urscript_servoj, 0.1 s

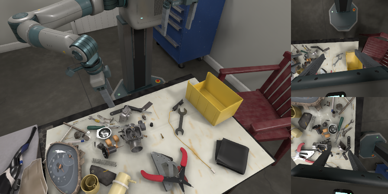R joints 89 71 -84 107 99 -86 140, 547 -417 192, 5 20 -98, -97 25 0, 72. L joints 107 12 -75 107 -68 99 -75, 448 -49 373, -2 -5 -100, -9 99 -5, 128. Torso joints 652. Camera 1120 -538 815, -60 30 -74, 44 90 1
servoj([1.5606, 1.2439, -1.4715, 1.8603, 1.7278, -1.4983, 2.4445]) # right
rq_move(111) # right
servoj([1.8745, 0.2028, -1.3132, 1.8651, -1.1802, 1.7194, -1.3083]) # left
rq_move(0) # left
set_torso([0.652])

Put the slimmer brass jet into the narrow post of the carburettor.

servoj([1.4937, 1.2462, -1.4905, 1.8672, 1.6831, -1.4209, 2.4340]) # right
rq_move(133) # right
servoj([1.8209, 0.2295, -1.3194, 1.8578, -1.2327, 1.6104, -1.1651]) # left
